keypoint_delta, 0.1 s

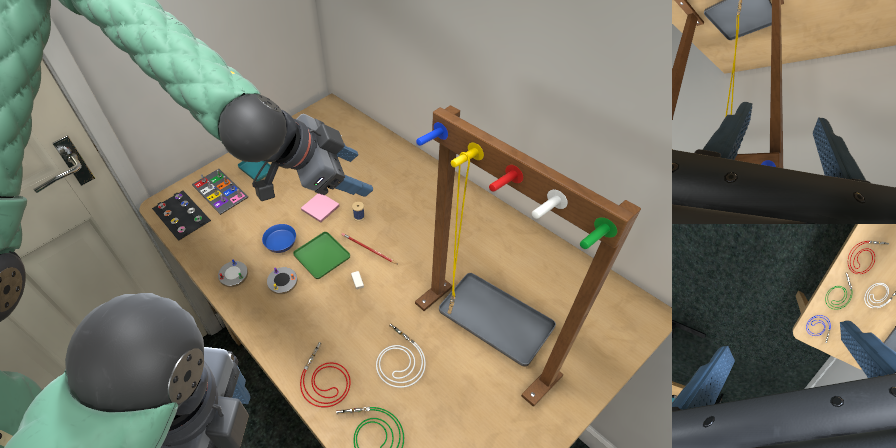R -171 517 161, 0 100 0, 17 0 99, 110. L -28 563 602, 61 73 31, -28 -17 95, 64. Camera 1024, -8 75 66, 99 11 0

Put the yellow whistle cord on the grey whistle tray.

R500500499500501501500500501 L530527464511476513525473517
